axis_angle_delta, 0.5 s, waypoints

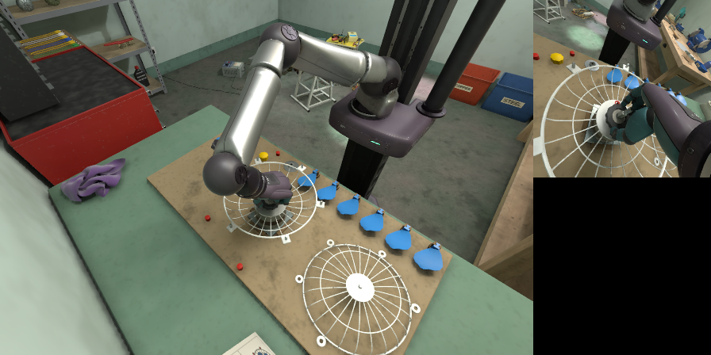R 534 -5 108, -3 -12 -99, -97 26 0, 29, tips 15 16 124, 15 76 125, 6 43 71, -10 40 63, -21 40 57. Base. Camera 795 263 626, -45 -48 -76, -70 71 -3

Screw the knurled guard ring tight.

position: 0.1 -0.1 0.0; rotation: 0.01 -0.01 -1.00 24.5; gripper: 1.4; thumb: 0.1 1.4 -0.2; index: 0.2 -1.4 -0.2; middle: 0.0 0.0 -0.5; ring: 0.0 0.0 -0.5; little: 0.0 0.1 -0.3
base: 0.0 0.0 0.0
